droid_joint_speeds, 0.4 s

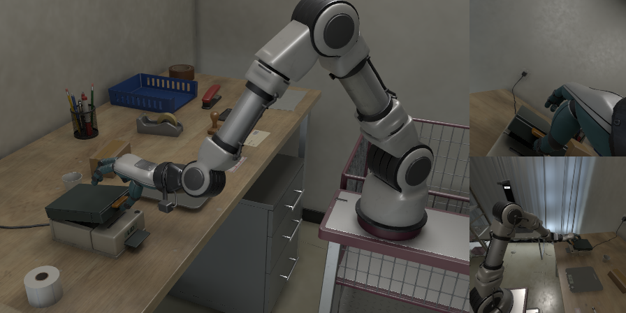R joints 41 31 -4 115 58 -56 -28, 641 -672 1016, -1 -67 -74, 0 -74 67, 65, tips 15 5 124, 24 85 125, 6 85 125, -10 40 66. Camera 1393 -60 1579, -82 -35 -45, -39 92 1

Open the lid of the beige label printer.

[0.10, -0.13, -0.07, -0.54, 0.77, 0.50, -0.95, 0.37, 0.000, 0.003, 0.000, 0.000, 0.000, 0.000, 0.000, 0.000, 0.000, 0.000, 0.000, 0.000]
